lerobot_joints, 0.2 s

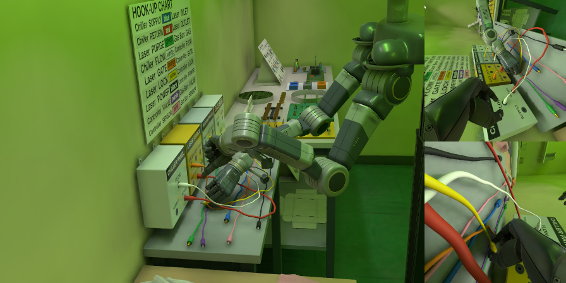R joints -16 44 -42 44 43 -22 -78, 620 176 15, 74 8 -66, -8 100 3, 6, tips 13 31 125, 15 61 126, 7 43 74, -10 40 66, -21 39 60. L joints 38 46 -1 78 58 -104 -117, 569 366 220, 71 0 -71, 0 100 0, 11, tips 15 -29 124, 15 -66 125, 6 -44 74, -10 -40 66, -22 -39 59. Torso joints 648. Base. Camera 266 1499 730, 23 -91 -34, -97 -21 -8
{"right_j1.pos": -15.9, "right_j2.pos": 44.1, "right_j3.pos": -42.0, "right_j4.pos": 43.8, "right_j5.pos": 43.4, "right_j6.pos": -22.3, "right_j7.pos": -78.0, "right_grip.pos": 7, "right_thumb_x.pos": 12.7, "right_thumb_y.pos": 30.6, "right_thumb_z.pos": 124.5, "right_index_x.pos": 15.3, "right_index_y.pos": 60.9, "right_index_z.pos": 126.0, "right_middle_x.pos": 6.7, "right_middle_y.pos": 43.2, "right_middle_z.pos": 74.0, "right_ring_x.pos": -10.0, "right_ring_y.pos": 40.5, "right_ring_z.pos": 65.9, "right_little_x.pos": -21.0, "right_little_y.pos": 39.0, "right_little_z.pos": 60.3, "left_j1.pos": 38.2, "left_j2.pos": 46.1, "left_j3.pos": -1.4, "left_j4.pos": 77.7, "left_j5.pos": 58.4, "left_j6.pos": -103.6, "left_j7.pos": -117.2, "left_grip.pos": 11, "left_thumb_x.pos": 15.3, "left_thumb_y.pos": -29.0, "left_thumb_z.pos": 124.1, "left_index_x.pos": 15.0, "left_index_y.pos": -65.5, "left_index_z.pos": 125.3, "left_middle_x.pos": 6.2, "left_middle_y.pos": -43.6, "left_middle_z.pos": 74.4, "left_ring_x.pos": -9.6, "left_ring_y.pos": -40.1, "left_ring_z.pos": 65.6, "left_little_x.pos": -21.6, "left_little_y.pos": -39.0, "left_little_z.pos": 59.1, "t1.pos": 647.8, "forward.pos": 0.0, "left.pos": 0.0, "turn_left.pos": 0.0}

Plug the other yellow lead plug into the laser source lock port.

{"right_j1.pos": -16.1, "right_j2.pos": 44.1, "right_j3.pos": -42.0, "right_j4.pos": 43.4, "right_j5.pos": 43.7, "right_j6.pos": -22.3, "right_j7.pos": -78.0, "right_grip.pos": 0, "right_thumb_x.pos": 15.0, "right_thumb_y.pos": 35.9, "right_thumb_z.pos": 124.5, "right_index_x.pos": 16.3, "right_index_y.pos": 53.9, "right_index_z.pos": 126.0, "right_middle_x.pos": 6.5, "right_middle_y.pos": 43.2, "right_middle_z.pos": 73.7, "right_ring_x.pos": -10.2, "right_ring_y.pos": 40.3, "right_ring_z.pos": 65.3, "right_little_x.pos": -21.0, "right_little_y.pos": 39.0, "right_little_z.pos": 59.3, "left_j1.pos": 38.2, "left_j2.pos": 46.2, "left_j3.pos": -1.4, "left_j4.pos": 77.5, "left_j5.pos": 58.4, "left_j6.pos": -103.5, "left_j7.pos": -117.3, "left_grip.pos": 11, "left_thumb_x.pos": 15.2, "left_thumb_y.pos": -29.1, "left_thumb_z.pos": 124.1, "left_index_x.pos": 15.4, "left_index_y.pos": -65.7, "left_index_z.pos": 125.3, "left_middle_x.pos": 6.1, "left_middle_y.pos": -43.7, "left_middle_z.pos": 73.6, "left_ring_x.pos": -9.6, "left_ring_y.pos": -40.0, "left_ring_z.pos": 65.6, "left_little_x.pos": -21.4, "left_little_y.pos": -39.0, "left_little_z.pos": 59.1, "t1.pos": 647.6, "forward.pos": -0.1, "left.pos": 0.0, "turn_left.pos": 0.0}
